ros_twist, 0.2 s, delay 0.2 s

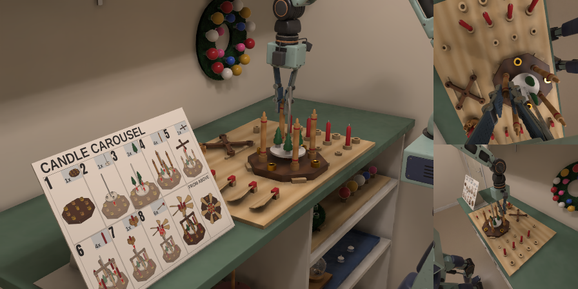R 511 -15 170, 1 2 -100, -100 1 -1, 14. Base. Camera -272 1395 649, 55 -76 -35, -81 -59 0

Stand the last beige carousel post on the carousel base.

twist: {linear: {x: 0.001, y: 0.000, z: -0.007}, angular: {x: 0.00, y: 0.00, z: 0.00}}
gripper: {position: 0.000}
cmd_vel: {linear: {x: 0.000, y: 0.000}, angular: {z: 0.00}}
